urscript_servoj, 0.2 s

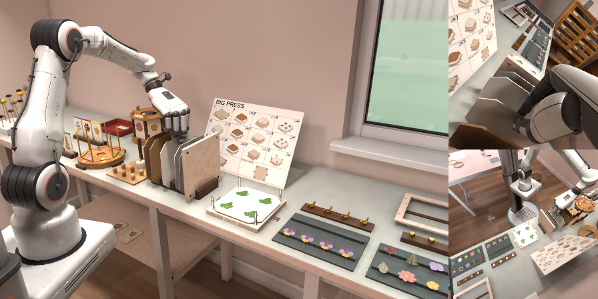R joints 1 22 92 -65 99 88, 591 -139 190, -1 1 -100, -34 -94 0, 0, tips 22 57 177, 23 78 178, 9 62 106, -14 57 94, -30 55 85. Torso joints 477. Base. Camera -535 -654 664, 88 26 -39, 28 -96 -2
servoj([0.0149, 0.3784, 1.6062, -1.1345, 1.7292, 1.5409])
rq_move(255)
set_thumb([0.022, 0.057, 0.177])
set_index([0.023, 0.078, 0.178])
set_middle([0.009, 0.062, 0.106])
set_ring([-0.014, 0.057, 0.094])
set_little([-0.030, 0.055, 0.085])
set_torso([0.477])
set_base([0.000, 0.000, 0.0000])

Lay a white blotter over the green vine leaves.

servoj([0.0152, 0.3724, 1.5993, -1.1399, 1.7433, 1.5270])
set_thumb([0.022, 0.057, 0.176])
set_index([0.023, 0.077, 0.178])
set_little([-0.031, 0.056, 0.085])
